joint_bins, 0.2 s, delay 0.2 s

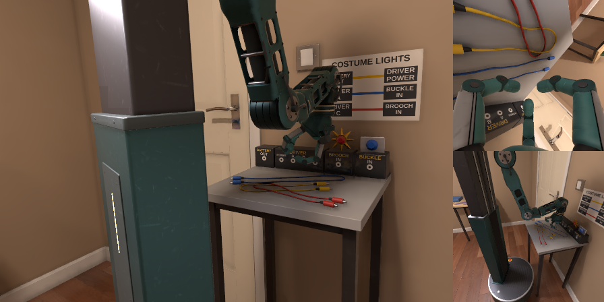R joints -16 13 99 1 -113 -106, 377 183 88, -36 55 -75, -40 64 66, 31, tips 0 -24 137, 21 12 136, -21 12 136. Torso joints 731. Base. Camera -265 -487 273, 52 84 -18, 84 -54 -5

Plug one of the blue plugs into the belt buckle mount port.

93 129 121 113 136 135 55 128 128 128 128 128 128 128 128 128 128 128 128 128
